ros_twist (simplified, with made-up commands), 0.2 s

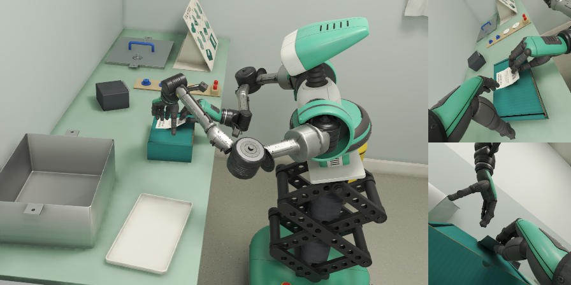R 548 -6 918, 88 6 -48, 48 4 88, 0, tips 15 43 124, 21 55 125, 4 54 125, -12 51 121, -27 52 109. L 587 102 953, -2 4 -100, -40 92 5, 96, tips 15 11 123, 21 -104 124, 4 -104 125, -13 -105 121, -28 -103 103. Base. Camera 385 1575 1814, 2 -85 -53, -99 -7 7

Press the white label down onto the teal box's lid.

right_twist: {linear: {x: 0.000, y: 0.000, z: 0.000}, angular: {x: 0.00, y: 0.00, z: 0.00}}
right_gripper: {position: 0.000}
right_thumb: {thumb_x: 0.000, thumb_y: 0.000, thumb_z: 0.000}
right_index: {index_x: 0.000, index_y: 0.000, index_z: 0.000}
right_middle: {middle_x: 0.000, middle_y: 0.000, middle_z: 0.000}
right_ring: {ring_x: 0.000, ring_y: 0.000, ring_z: 0.000}
right_little: {little_x: 0.000, little_y: 0.000, little_z: 0.000}
left_twist: {linear: {x: 0.000, y: 0.000, z: 0.000}, angular: {x: 0.00, y: 0.00, z: 0.00}}
left_gripper: {position: 0.096}
left_thumb: {thumb_x: 0.000, thumb_y: 0.000, thumb_z: 0.000}
left_index: {index_x: 0.000, index_y: 0.000, index_z: 0.000}
left_middle: {middle_x: 0.000, middle_y: 0.000, middle_z: 0.000}
left_ring: {ring_x: 0.000, ring_y: 0.000, ring_z: 0.000}
left_little: {little_x: 0.000, little_y: 0.000, little_z: 0.000}
cmd_vel: {linear: {x: 0.000, y: 0.000}, angular: {z: 0.00}}
